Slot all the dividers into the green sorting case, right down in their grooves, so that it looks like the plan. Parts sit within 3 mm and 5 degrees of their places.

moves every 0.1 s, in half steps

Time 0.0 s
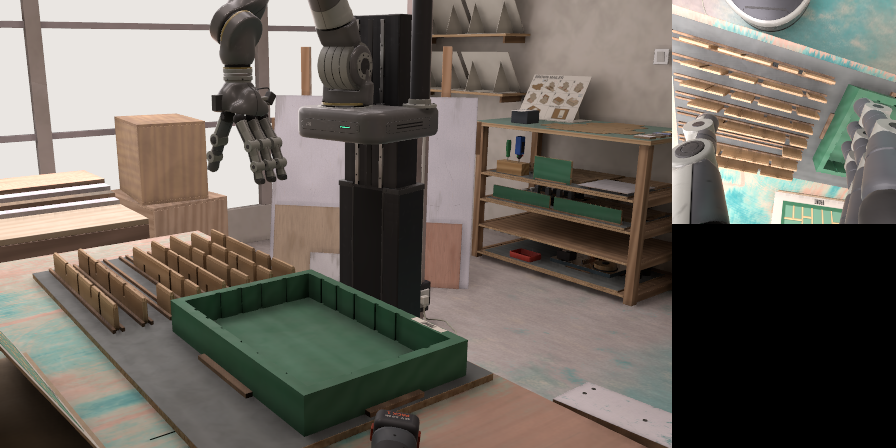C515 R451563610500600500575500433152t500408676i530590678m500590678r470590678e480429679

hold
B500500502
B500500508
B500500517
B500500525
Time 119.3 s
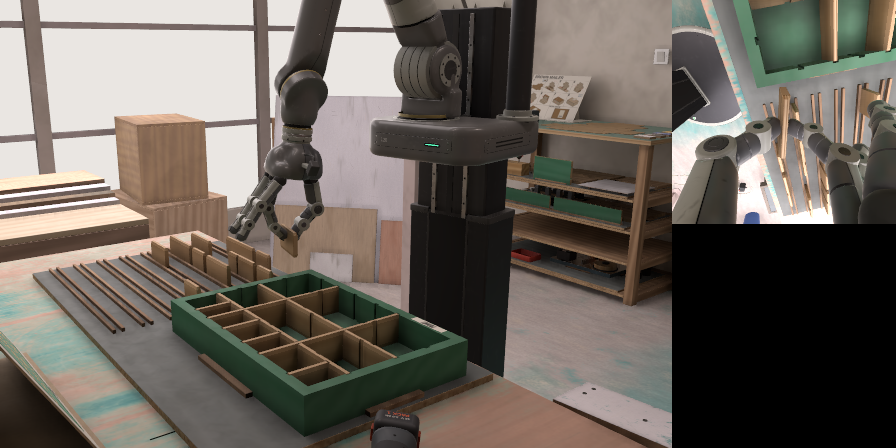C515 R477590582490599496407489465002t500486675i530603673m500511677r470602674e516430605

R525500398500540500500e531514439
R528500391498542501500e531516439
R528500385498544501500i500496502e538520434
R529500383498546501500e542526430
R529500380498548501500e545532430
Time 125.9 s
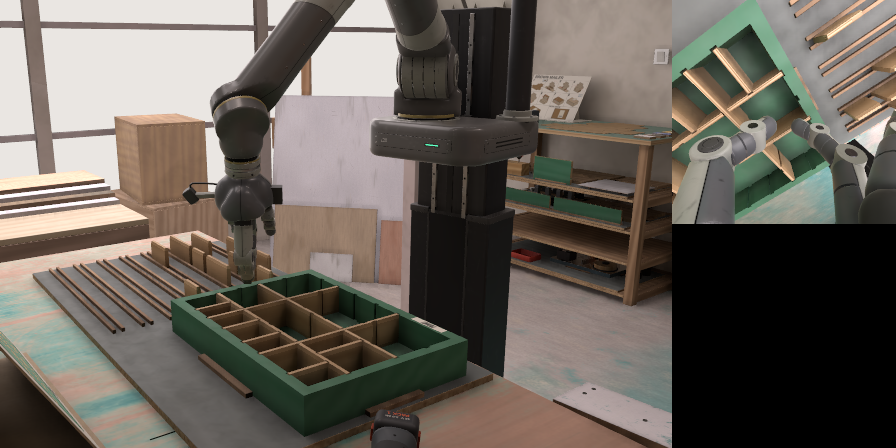C515 R459596549500598517503483598017t500479676i530623659m500519678r470624657e522457565

R427500609497532500500
R427500609497532500500
R427500609498532501500
R427498609498532501500
R427498609498532501500
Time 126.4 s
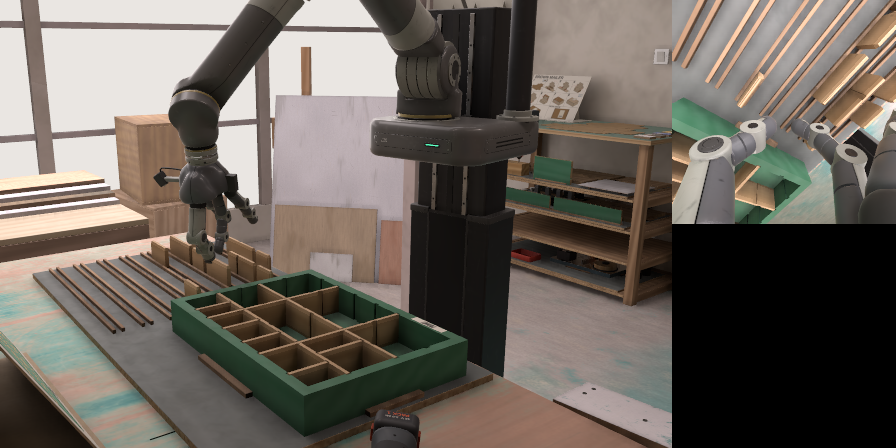C515 R439596578505599514533485593017t500479676i530622659m500519678r470624657e504457574

R425500610498534501500
R425500610498534501500
R427500609498532501500
R427500609500532503500
R426500607500532503500e436526558
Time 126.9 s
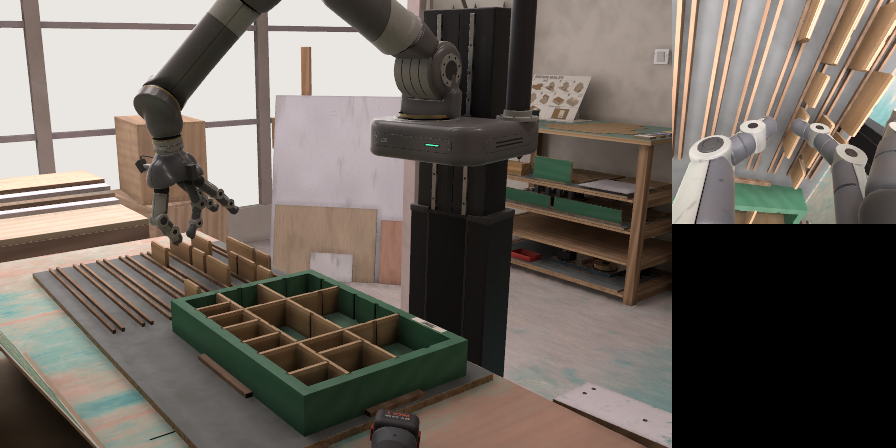C515 R418596608508599511561486578017t500479676i530622659m500519678r470624657e485463586

R427500606497532502500e437528563
R432500605497532502500e444534558
R442506589500526503500e453536551
R455512567500520503500e463532541
R473516538500512503500
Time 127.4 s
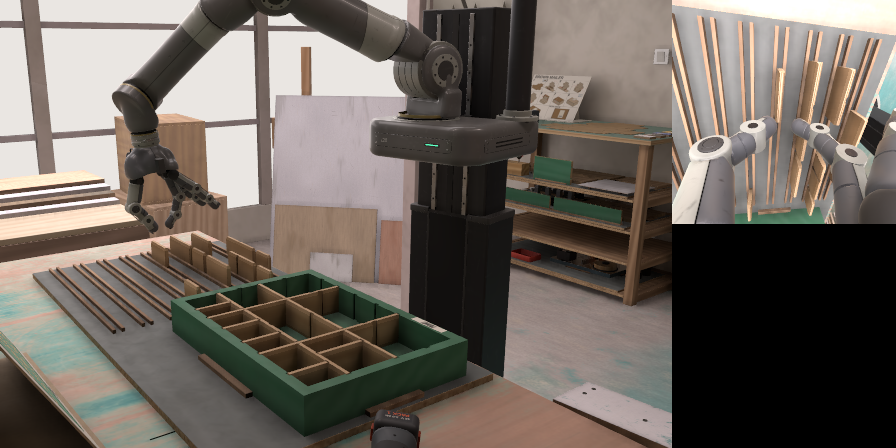C515 R400598633510599507579488560017t500479676i530622659m500519678r470624657e470473601

R489520516
R498522501
R499520498
R500512500
R500504500
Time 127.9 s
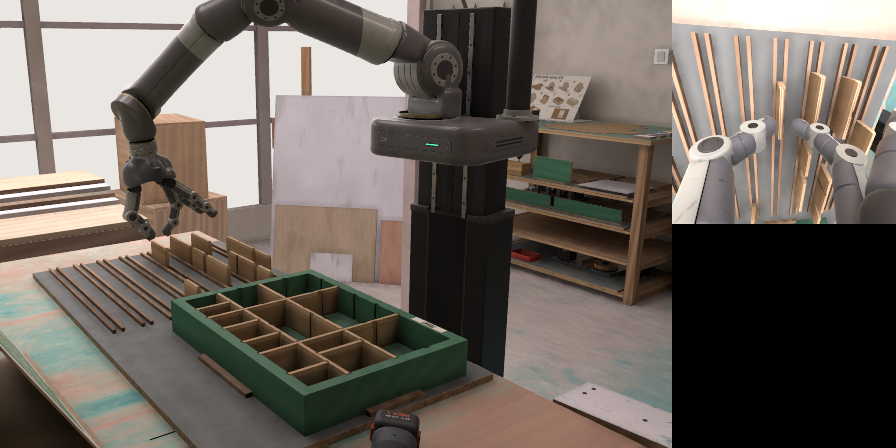C515 R399603635509599507581489558017t500479676i530622659m500519678r470624657e468477602

hold
hold
hold
R500508500
R502518499
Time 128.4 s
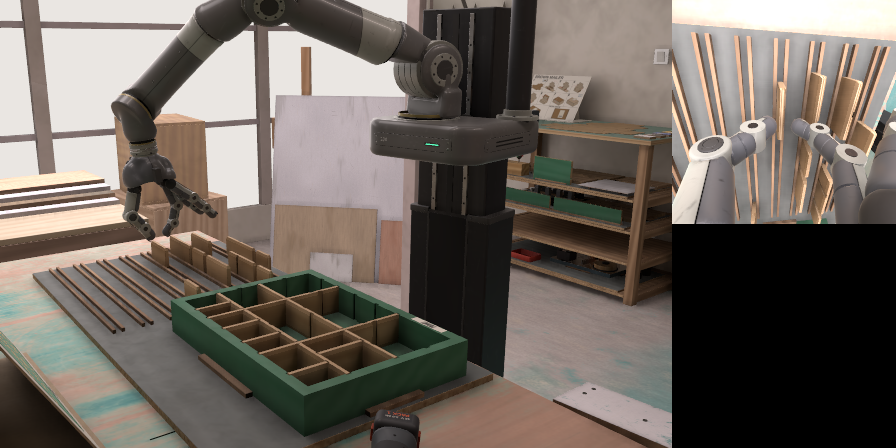C515 R399603635509599507581489558017t500479676i530622659m500519678r470624657e468477602

R502526499
R500530500i500502498m500498499
R500528500t500503499i500501499m500494498r500498502
R500524500t500503500i500502498m500496500r500501500
R500518500t500505500i500503497m500496500
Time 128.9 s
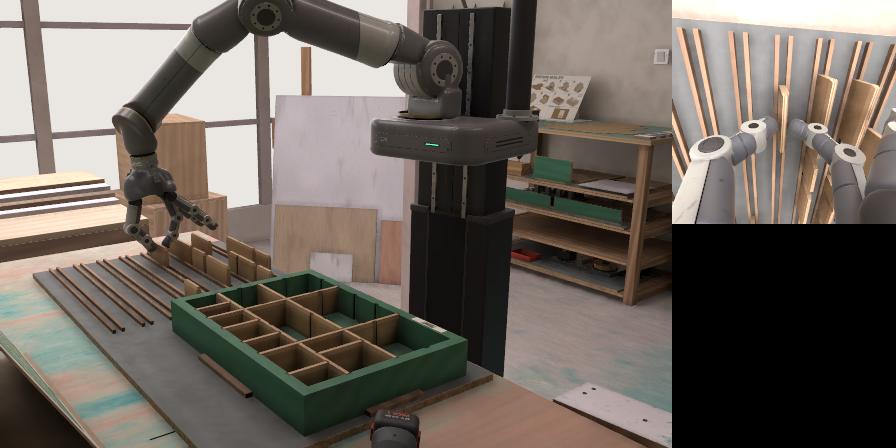C515 R399611635509599507581489558011t500481675i530621660m500515677r470624657e466482602

R500512500m500497501
Rt500504500m500496500
Rt500505500m500499500
Rt500509496i500502498m500486493r500497503
Rt500518491i500499501m500471484r500493506
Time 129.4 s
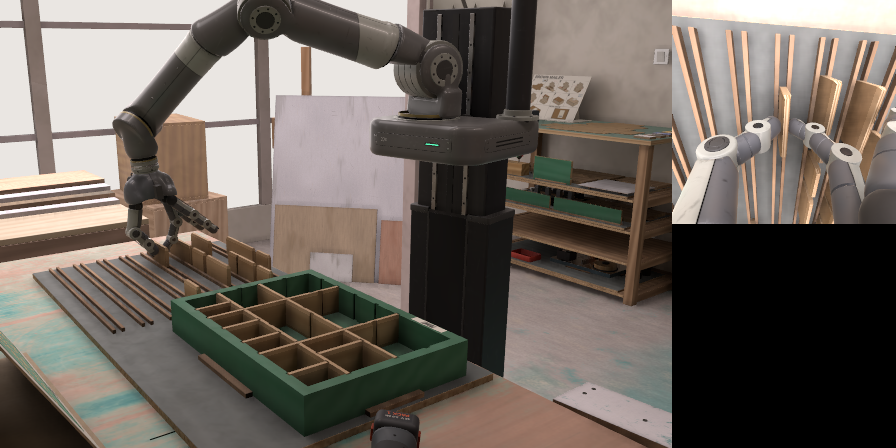C515 R399612635509599506581489558005t500485676i530621661m500513678r470625657e465483602

R500498500t500525486i500495504m500459475r500493506
R501488502i500493506m500461476r500492506
R501474502i500492506m500461476r500492506
R500446500i500493505r500492506
R500424497i500495503r500492505
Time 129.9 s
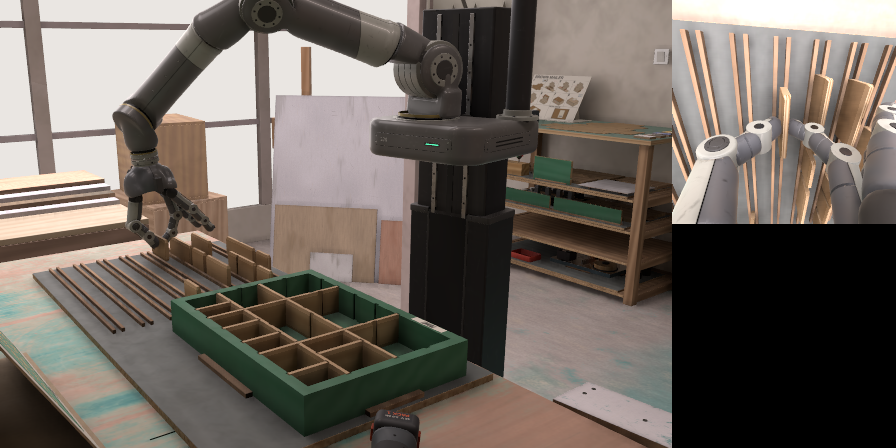C515 R399606635509599506581489558002t500487675i530610669m500512677r470613666e467479602

R506418491500498500500r500492505
R514426482499492498500i500501499r500492505
R530450454500482497500r500492505
R549478425502474499500r500492504
R566494402502464499500
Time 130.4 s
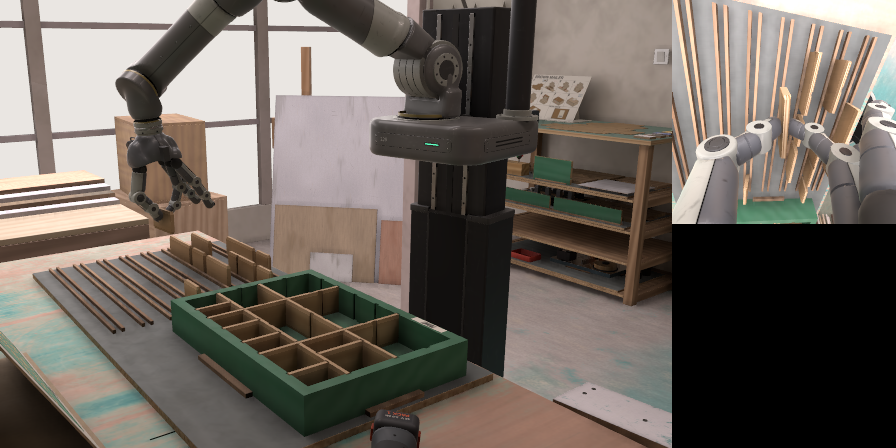C515 R405590625508599507573489568002t500487675i530603673m500512677r470601674e477465596

R575498390502458499500
R578500385502458499500r500496501
R577500383500458497500
R577500383500458497500e565468466
R578500385500458500500
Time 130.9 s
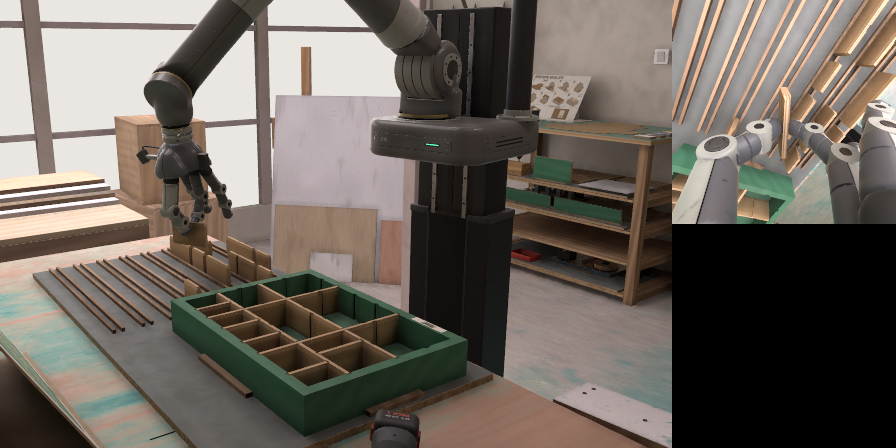C515 R427590594504599511540488591002t500487675i530603673m500512677r470594676e496454584

R580498387500458500500
R580498387500458497500
R577500383500458497500
R577502386502458499500
R577500386500458500500
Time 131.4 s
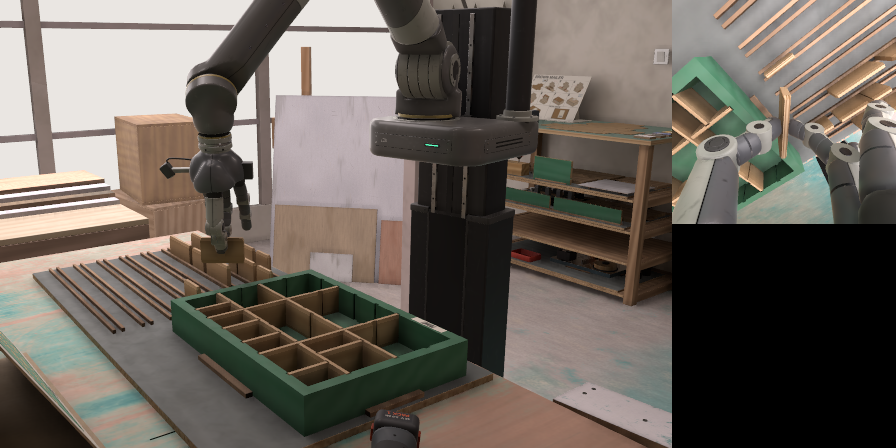C515 R449590563500599512500488599002t500487675i530603673m500512677r470594676e514450574

R578500385499458498500
R577500386499458498500
R577500386500456500500
R577500386500458500500
R576500392500460500500
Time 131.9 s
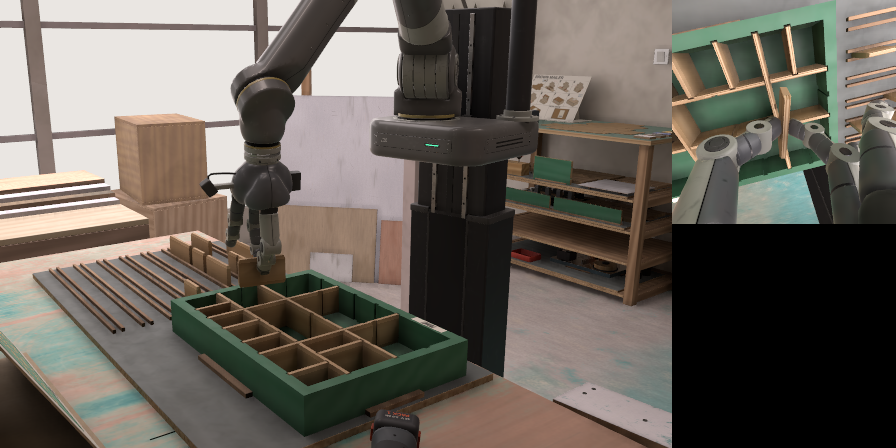C515 R471590532495599512461487591002t500487675i530603673m500512677r470594676e529451567

R564504409499466498500
R548508431497474500500
R527514459497484500500
R511518484
R502520496500498500500
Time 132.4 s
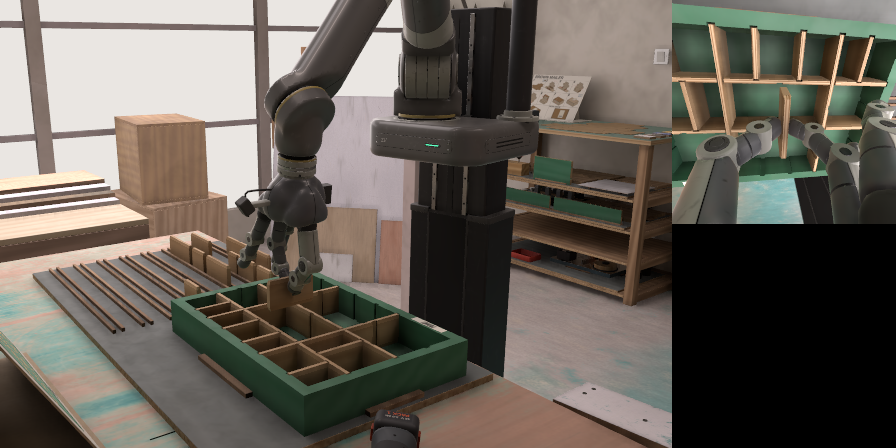C515 R482593516493599510442488581002t500487675i530603674m500512677r470594676e535455562

R500520500
R500512500
hold
hold
hold
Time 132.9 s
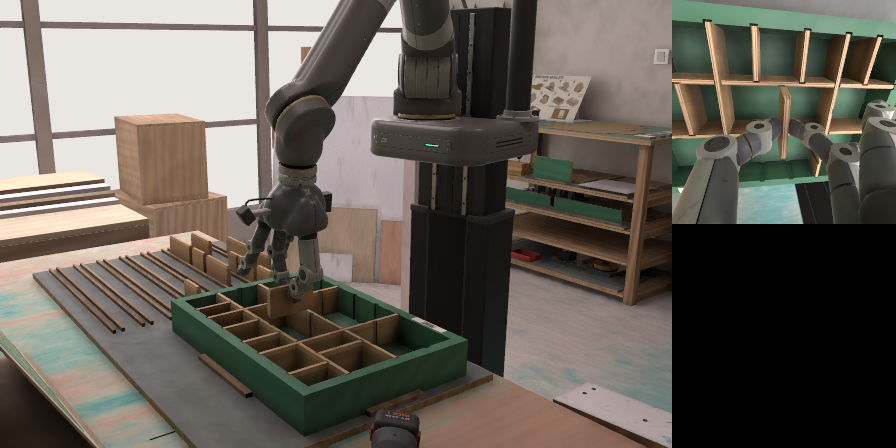C515 R482596516493599510442488581002t500487675i530603674m500512677r470594676e534457560

hold
hold
R501502502497500500500
R501506502
R498508501
R498508501
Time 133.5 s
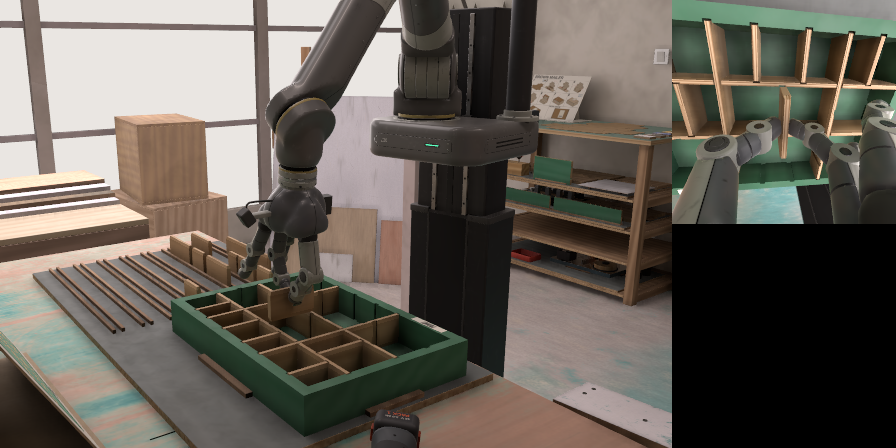C515 R482597516493599509442489581002t500487675i530603674m500512677r470594676e534457561

R500510500
R501510502
R500510500
R498512501
R498510501
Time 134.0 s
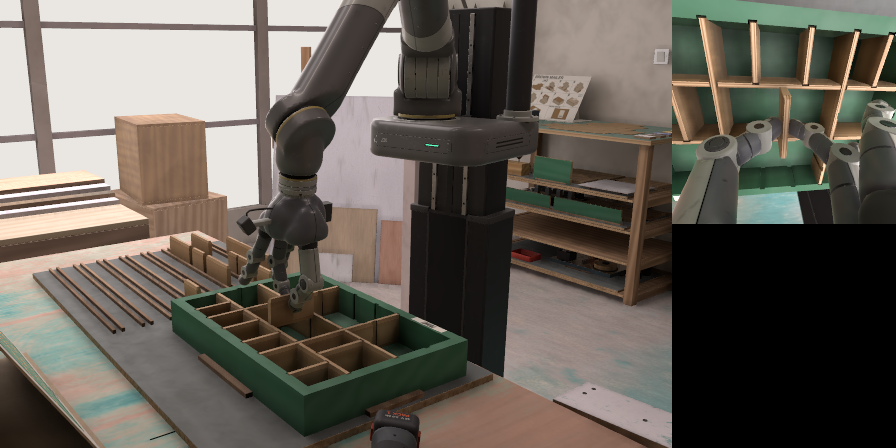C515 R482600516493599509442489581002t500487675i530603674m500512677r470594676e533459559

hold
R500500500
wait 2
R500504500
R500510500
R500516500
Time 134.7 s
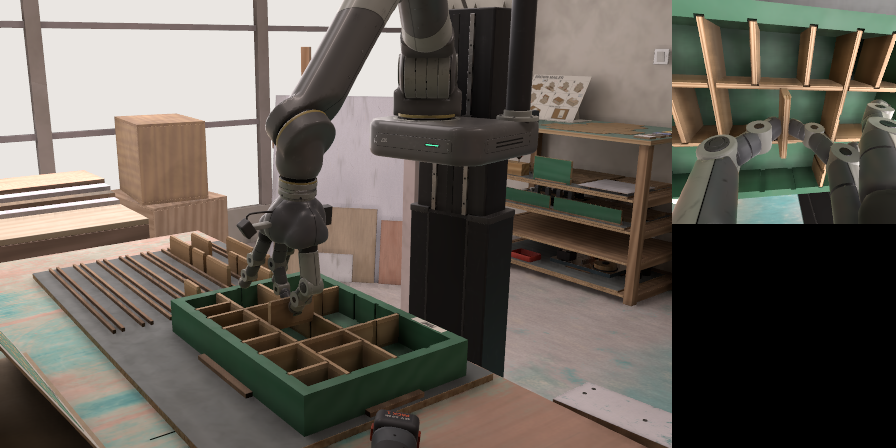C515 R482601516493599509442489581002t500487675i530603674m500512677r470594676e533460559

R500520500501500502500
R502524499506500505500e505522484
R502526499510500507500e515530476
R502526499510500507500
R502524499510500507500t500518491i500504497m500469483
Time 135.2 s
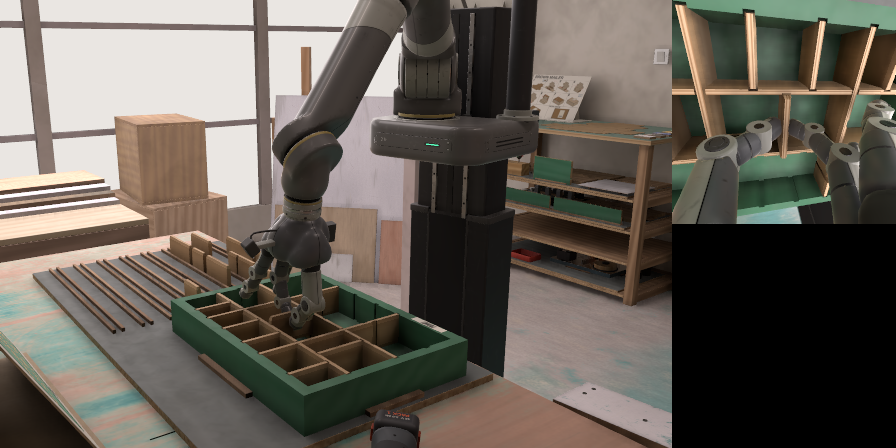C515 R483608515489598515443481580002t500487674i530603674m500512677r470594676e535467554

R500518500506500505500t500506498i500502499m500489496
R500514500t500499500i500501500m500501500
Rt500498500m500501500
Rt500496500m500502499
Rt500496500i500499500m500502499
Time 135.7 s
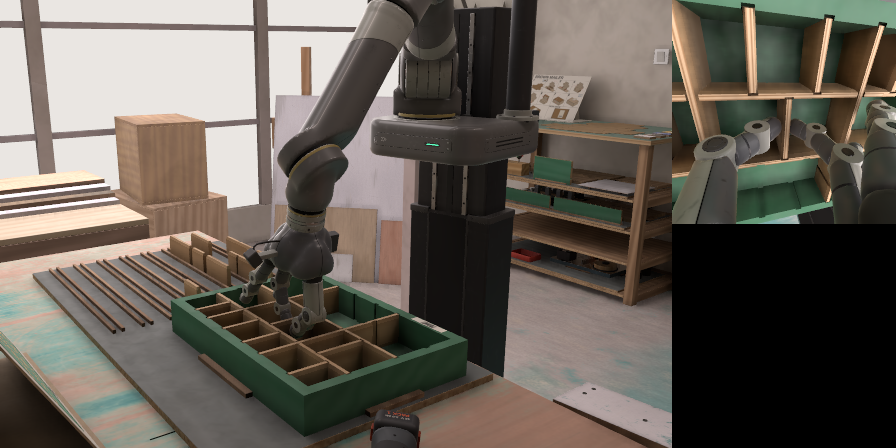C515 R483611515487597518443478579007t500484675i530603674m500515678r470595676e537470552

Rt500496500i500504498m500503499r500505498
Ri500503499r500506497
Rt500499500i500501500
R500496500t500499501i500510493m500501501r500513493
R500486500t500498501i500513491m500501501r500514492
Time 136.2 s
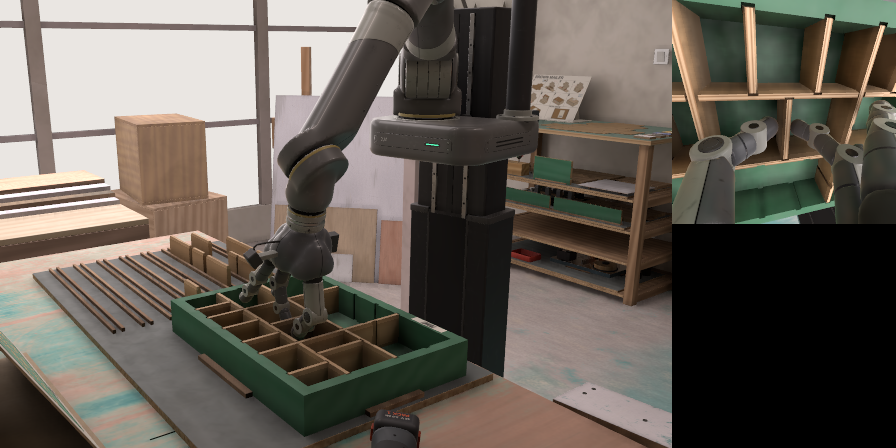C515 R483611515487597518443478579014t500481675i530606672m500518677r470603672e537470552

R498470504i500511492m500501501r500515491
R494444509500496500500i500507495r500513491
R488434524500488500500i500505496m500501500r500511492
R475448557499472498500i500505496r500507494
R458472587498456497500i500506494
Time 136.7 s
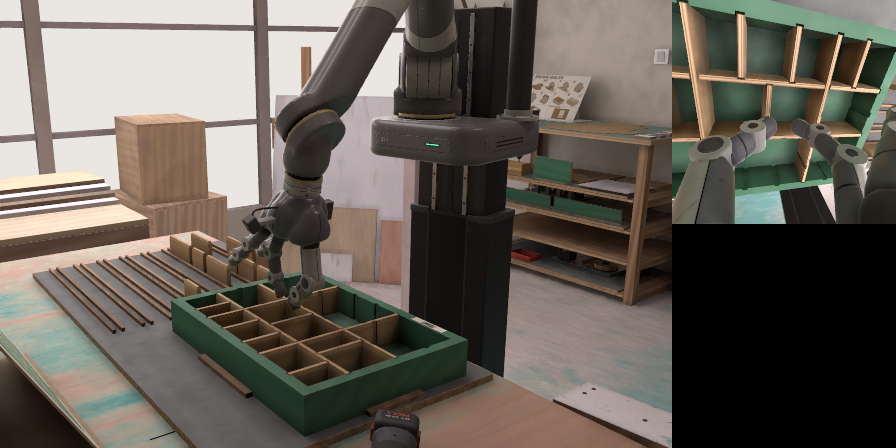C515 R480598522485598515435478573017t500479676i530619662m500519678r470623659e537458559

R445488610498446497500i500505495r500502498
R442496619499442496500i500505496r500505496
R446500617499442496500i500503497
R448500610499446496500i500505496r500503497
R449500604499448496500e435472572
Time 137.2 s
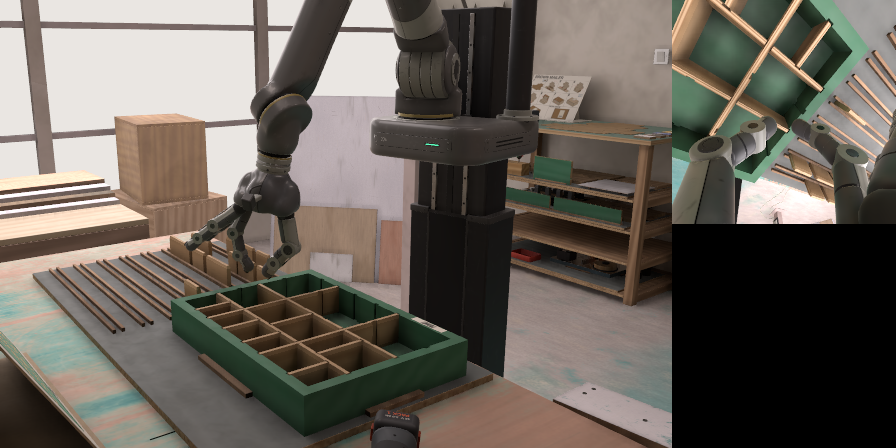C515 R464596552483598505406482529017t500479676i530623658m500519678r470625657e518444578

R449498602499450496500e441480570
R452498599500452497500e440484573
R454500598500452497500e440486576
R453500596501452494500e441492578
R453500596501452494500e445496582
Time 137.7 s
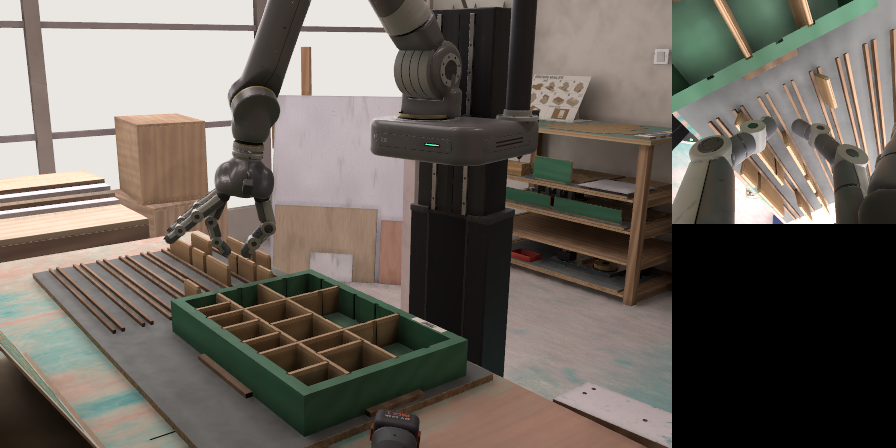C515 R450596579486599497403486482017t500479676i530625657m500519678r470625656e501440598

R451500598500452497500e450500583
R453502594500454497500e455504580
R457506583502458496500e456508574
R468512564503466498500
R482518536502482499500
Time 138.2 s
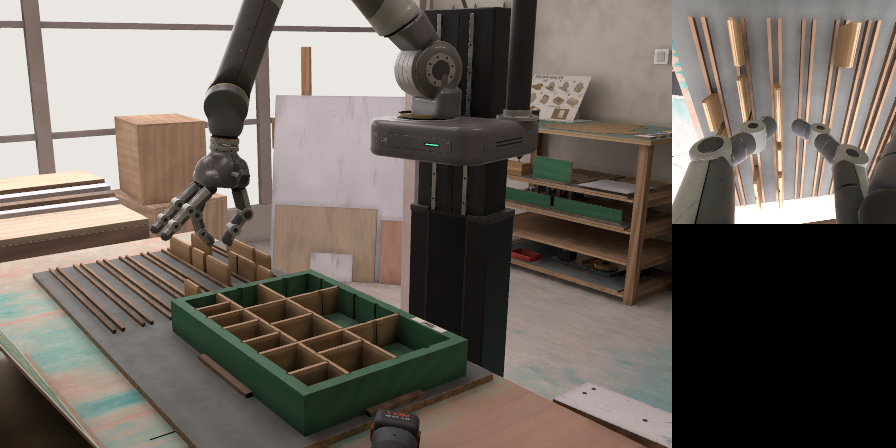C515 R438598602491599494418489444017t500479676i530625657m500519678r470625656e489441618

R495522514500494500500
R498522501
R500520500500500500500
hold
hold
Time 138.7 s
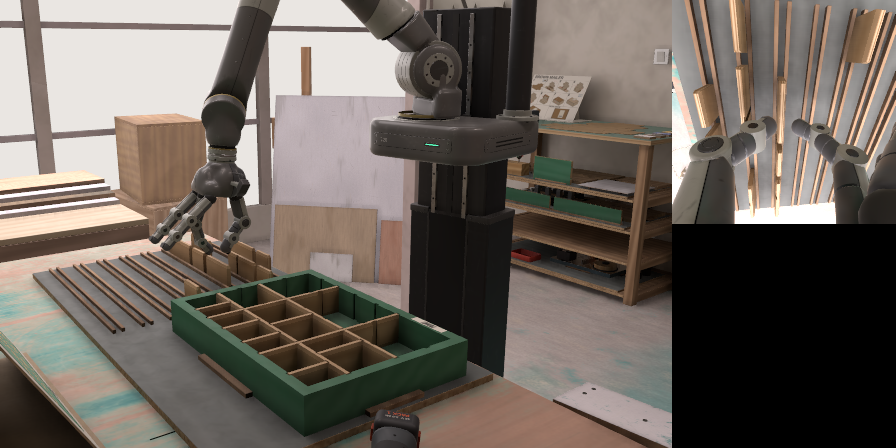C515 R437603604491599494419489442017t500479676i530625657m500519678r470625656e485445620

hold
hold
R500510500
R500518500
R500526500
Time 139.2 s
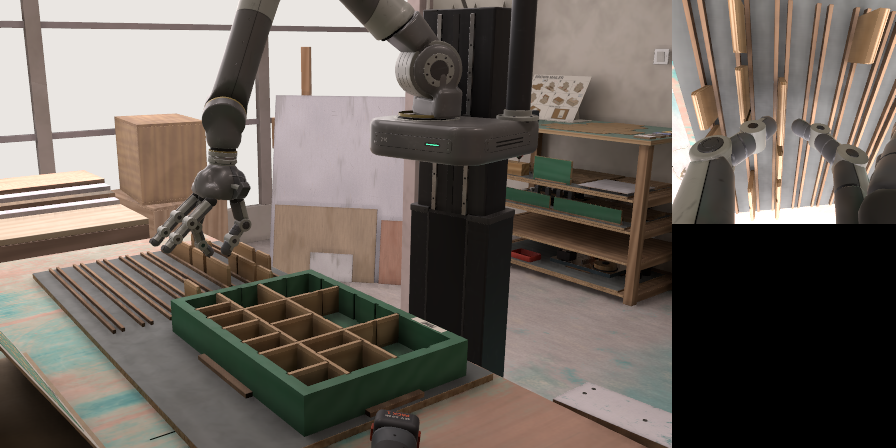C515 R438605604491599494419489442017t500479676i530625657m500519678r470625656e483446620

R500528500
R502526499500498500500t500504499i500498502m500493498r500498502
R500522500t500503500i500499500m500497500r500500501
R500516500t500504500m500496500
R500510500t500504500m500498501
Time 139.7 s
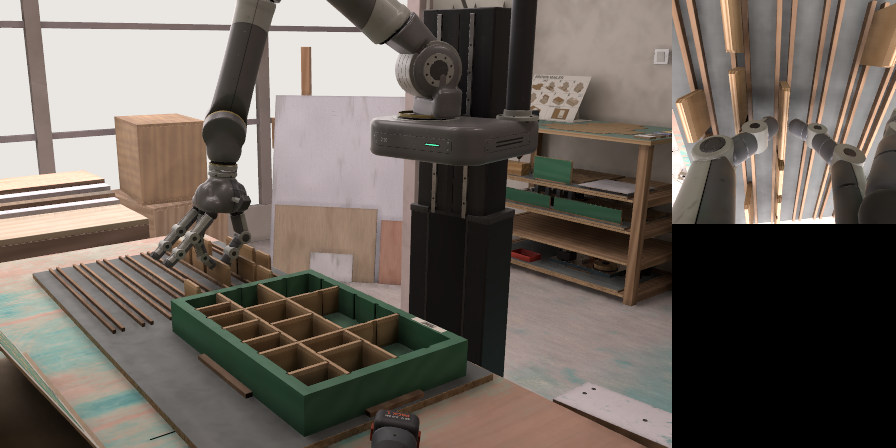C515 R438611603492599494420489441011t500482675i530621660m500516677r470625657e479451619

R500504500t500504500i500503497m500496500
Rt500504500m500496500
Rt500501500m500498499
Rt500510495i500503498m500483492r500499501
R500498500t500520490i500499501m500468483r500495504
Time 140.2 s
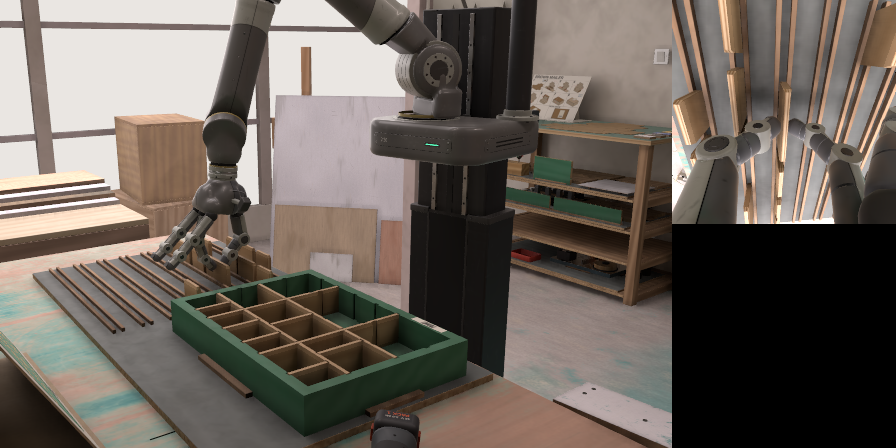C515 R438612603491599494420489441005t500485676i530620661m500513677r470623658e479451619

R500488500t500526486i500495504m500461476r500492507
R500474500i500491507m500463477r500491507
R500448500i500491507m500462478r500492506
R502426499i500493505r500492506
R504418492i500495504m500462477r500492505
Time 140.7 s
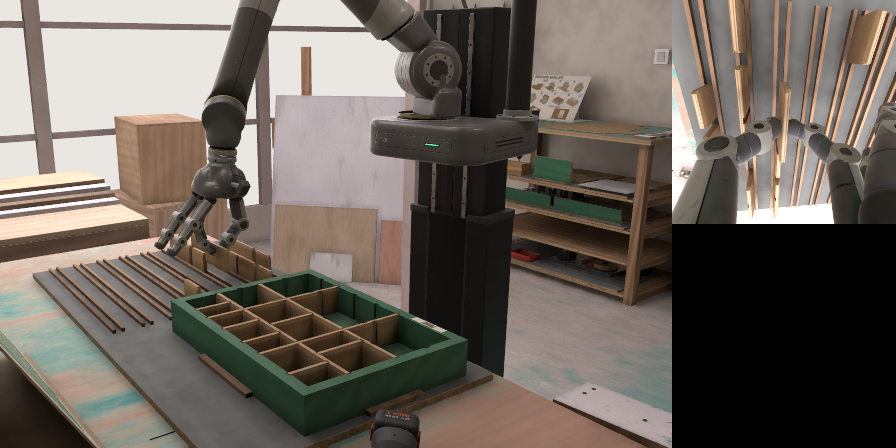C515 R438601603491599494420489441002t500486675i530611668m500512677r470612668e486444620

R508426481500500500500
R518452451
R531480421r500496502
R540494397r500494503
R546498382500500500500
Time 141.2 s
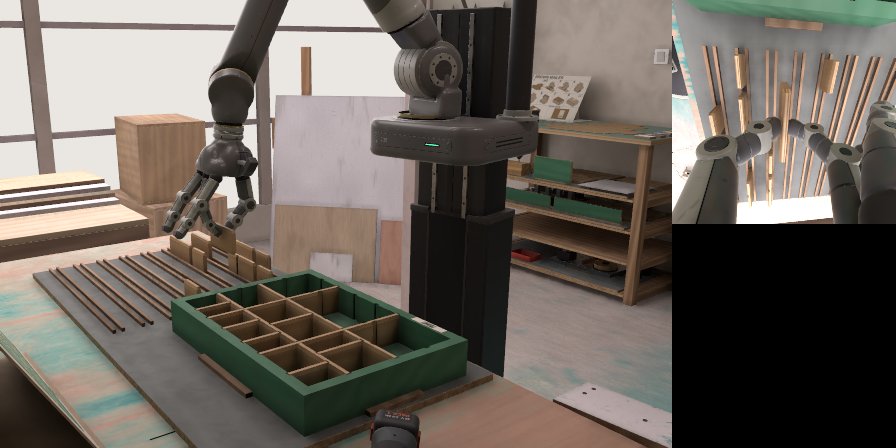C515 R444590587491599493420489442002t500486675i530606672m500512677r470603673e498436612

R548500378r500495503
R549502380r500495502
R549500380498500501500
R547500384
R540502401r500498501
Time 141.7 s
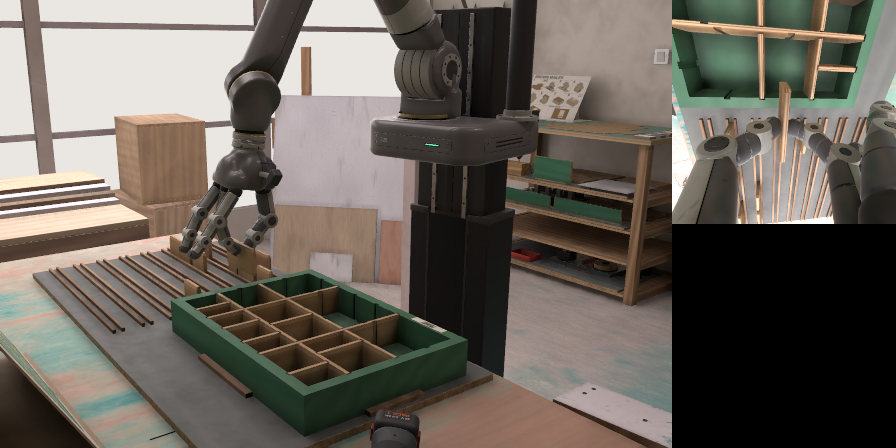C515 R458590554490599493419488442002t500486675i530606672m500512677r470596676e508439593

R530508424
R516514455498500501500
R507518482
R502518496
R500518500
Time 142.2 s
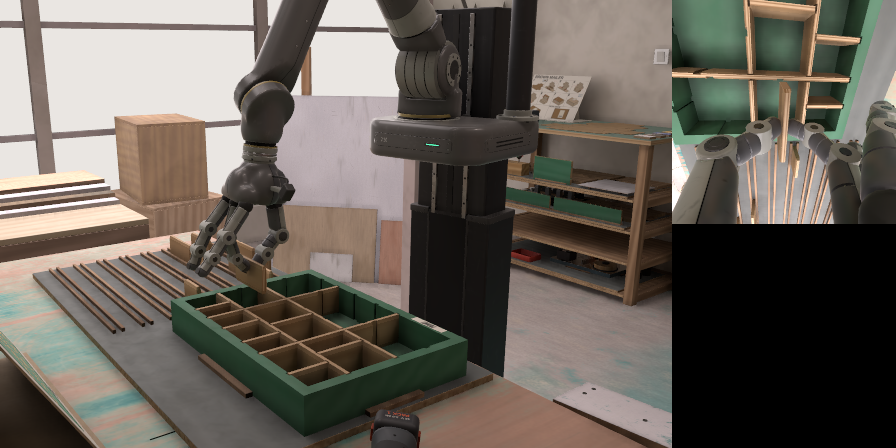C515 R463594543490599493419488442002t500486675i530606672m500512677r470594677e511443585

R498512501
hold
hold
hold
hold
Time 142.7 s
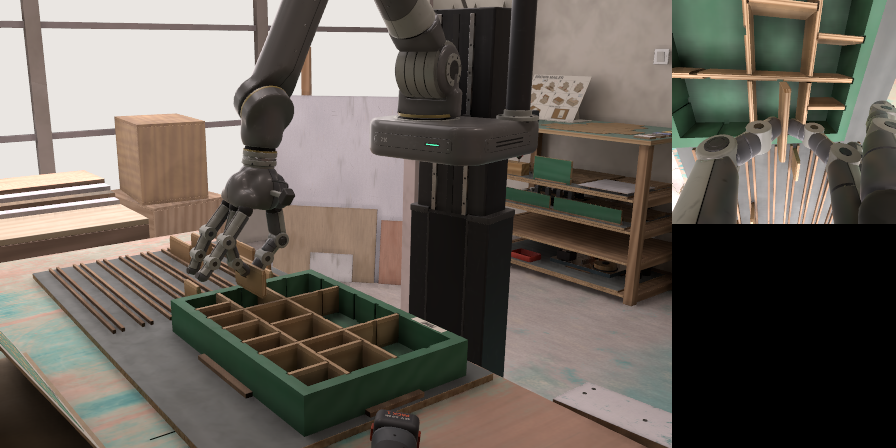C515 R463595543490599493420487442002t500486675i530606672m500512677r470594677e510444584

R501502502502500499500
R501504502
R500506500502500499500
R500508500
R500510500
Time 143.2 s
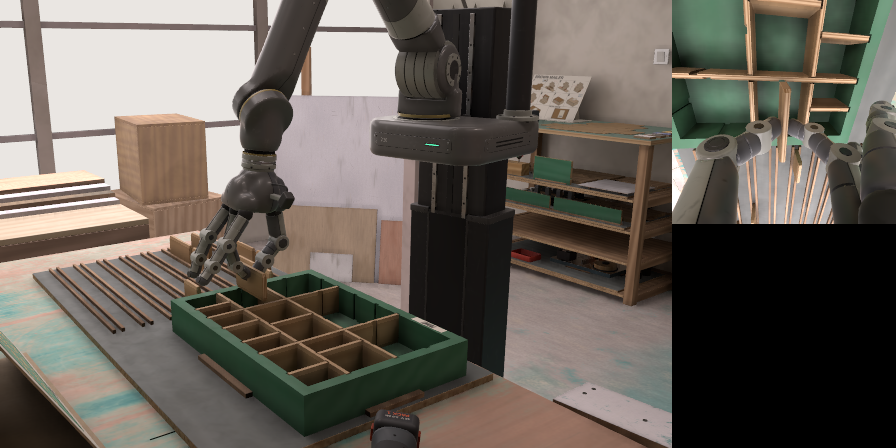C515 R463597543491599494419489442002t500486675i530606672m500512677r470594677e509445583

R500510500
R500510500
R500510500
R500510500
R500506500
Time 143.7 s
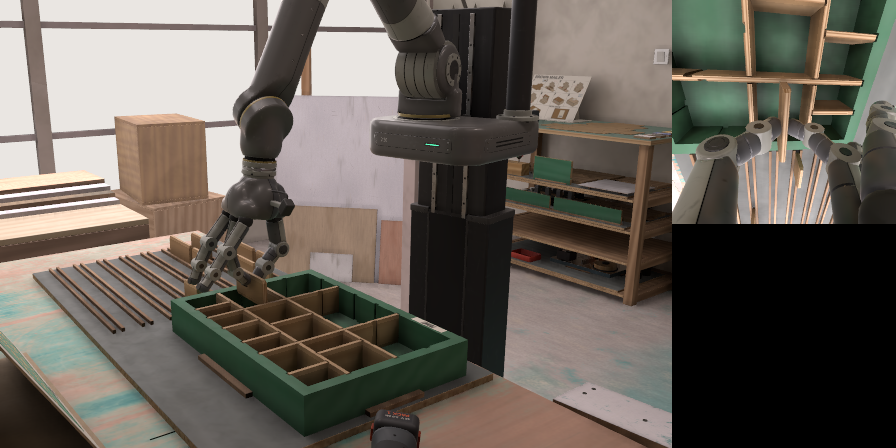C515 R463600543491599494419489442002t500486675i530606672m500512677r470594677e508446582

R500502500
hold
hold
R500506500
R500510500499500498500
R500516500
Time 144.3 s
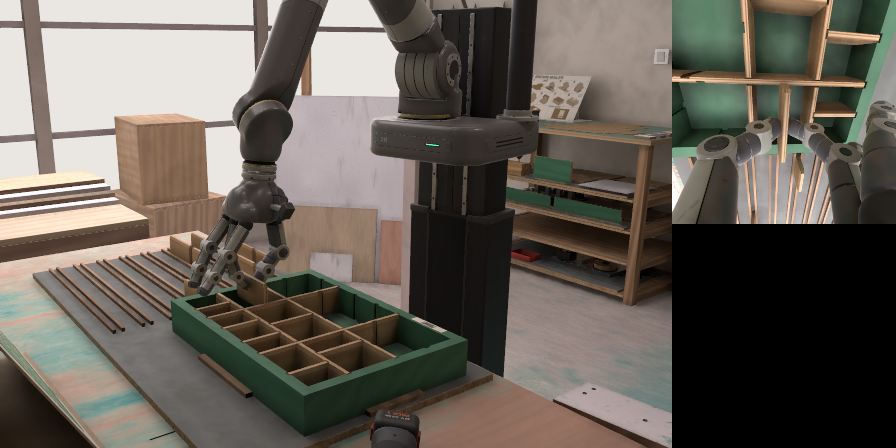C515 R463601543491599493419489442002t500486675i530606672m500512677r470594677e507447582

R498520501497500500500
R501522502
R501524502
R500526500
R500524500502500499500t500519491i500501499m500471485
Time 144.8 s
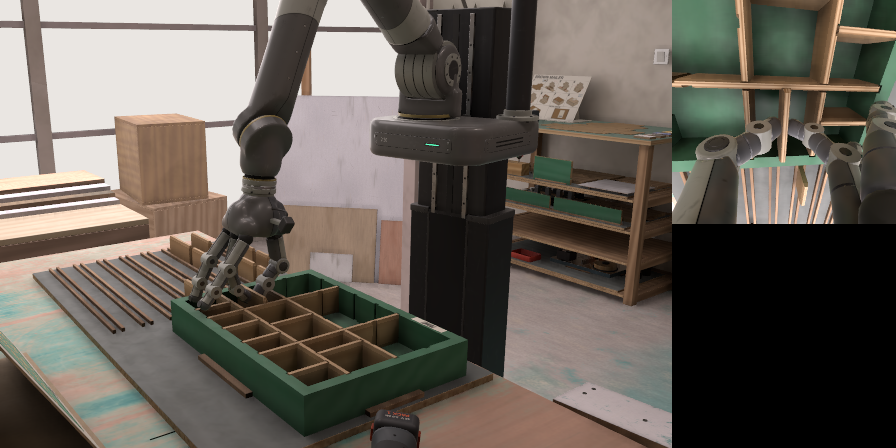C515 R463608543491599493419489442002t500486675i530606672m500512677r470594677e503451580

R500518500t500507497i500501500m500489496
R500510500t500499500i500501500m500501500
Rt500498500m500502500
Rt500498500i500499501
Ri500499500
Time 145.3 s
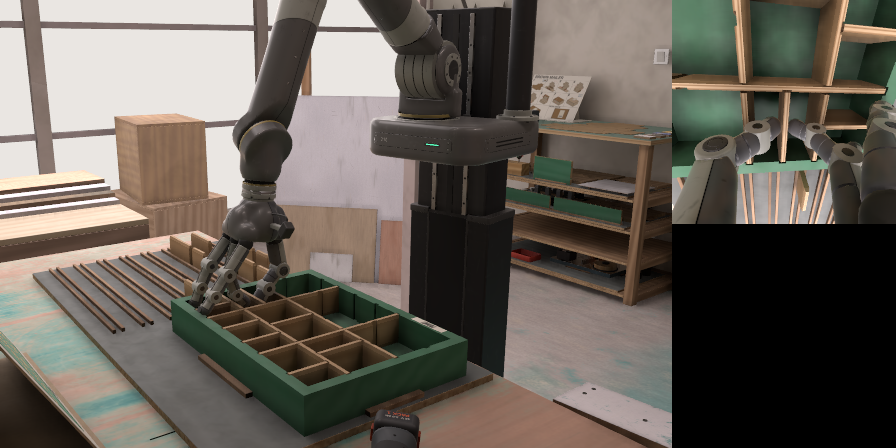C515 R463610543491599492419489442007t500485675i530606672m500514677r470594677e502453579

Rt500498500i500501500
Rt500496500i500498501m500502500
R501492502t500495500i500499501
R501478504
R497452510i500501500m500502500r500502499
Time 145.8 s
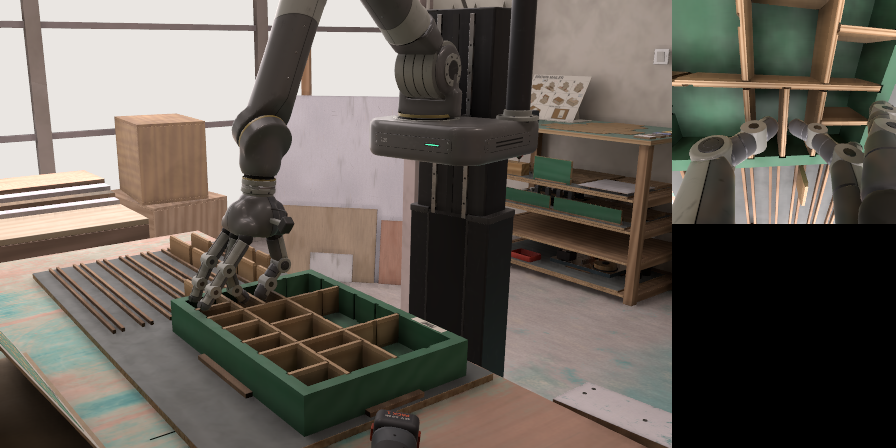C515 R463606544492599493419489442013t500480675i530605672m500516677r470594677e503452580

R490434520i500510493m500502500r500516491
R474446548i500512491m500502500r500523487
R459470579t500499501i500510493m500502501r500523486
R446490601i500511491r500515489
R440496616i500510492r500508493
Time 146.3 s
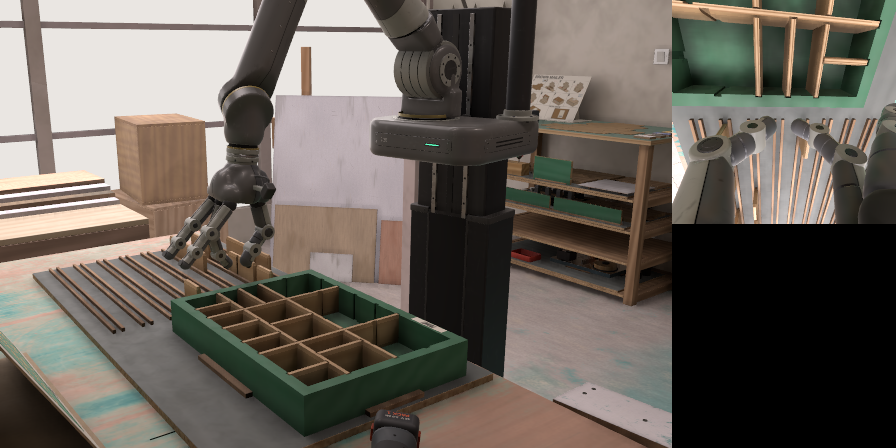C515 R452596563492599493419489442017t500479676i530617664m500519678r470620661e501443594

R438500623i500509492r500505495
R438500623i500505496
R436500621i500504496r500502498
R436500621
R438500623
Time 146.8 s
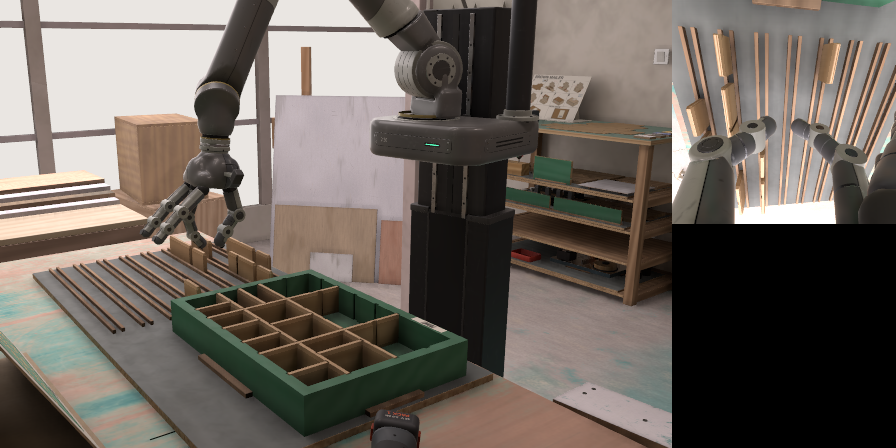C515 R434596596492599493419489442017t500479676i530624657m500519678r470624657e489442616

R438500623
R436500621
R436500621501502502500
R439500622
R443502616
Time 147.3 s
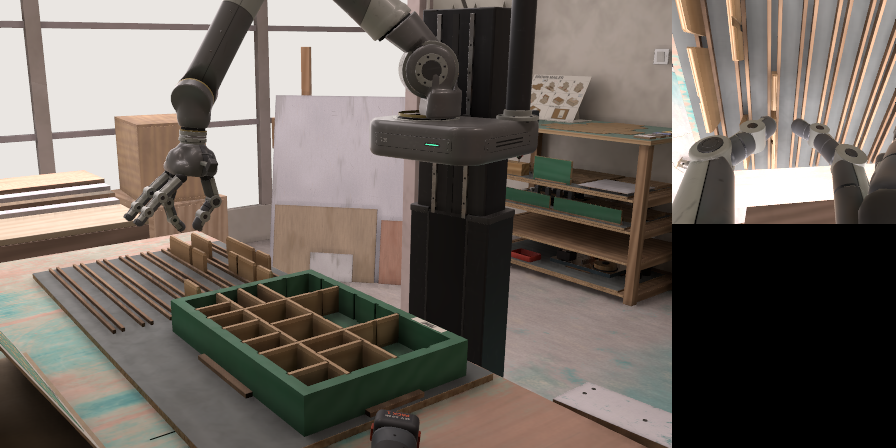C515 R417596630492599493419489442017t500479676i530625657m500519678r470624657e481447637

R450506599
R460512576
R477516543
R492520516
R498522504
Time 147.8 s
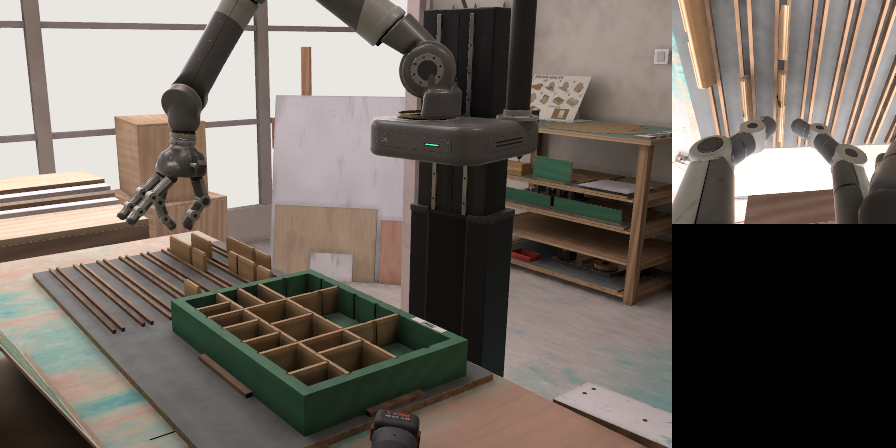C515 R409601644492599493419489442017t500479676i530625657m500519678r470624657e476453648

R500520500
R500512500
hold
hold
R502500499
hold
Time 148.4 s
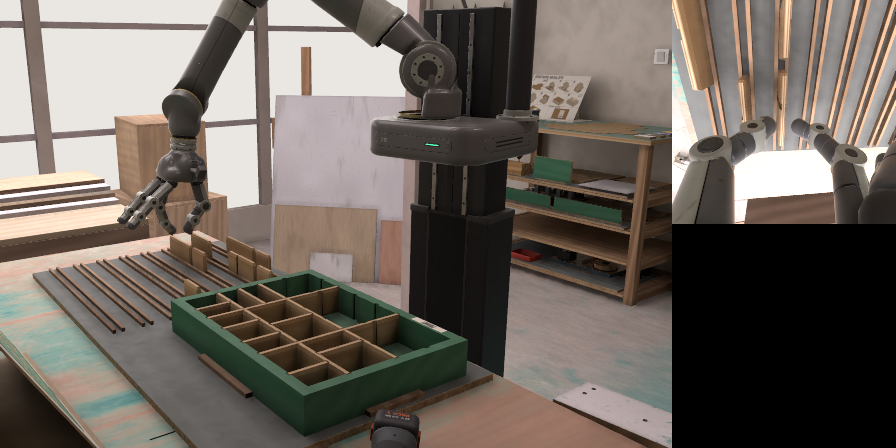C515 R409603644491599494419489442017t500479676i530625657m500519678r470624657e474455648

R499506498
R499514498
R499522498
R497528500
R498528501t500502500i500500501m500497499
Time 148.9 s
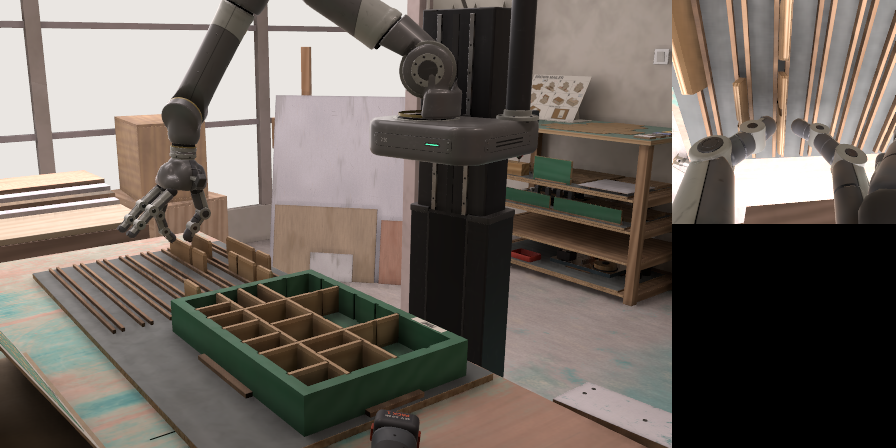C515 R409608643491599494419489442017t500479676i530625657m500519678r470624657e472458648

R500526500t500506498i500496504m500491497r500496503
R502520499t500505500i500499500m500494500r500501500
R500514500t500504500
R500508500t500500501m500503501
Rt500508497i500502498m500486494r500497503
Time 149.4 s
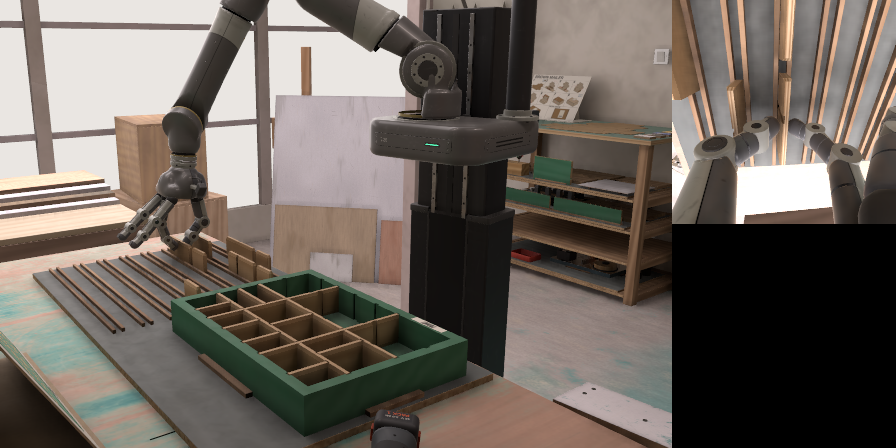C515 R409612643491599493419489442008t500483676i530619662m500514678r470625656e470461648

Rt500518491i500499500m500472484r500493506
Rt500527486i500496503m500460476r500493506
Ri500494504m500463478r500492506
R500492500i500496503r500492506
R500482500i500498501r500492506
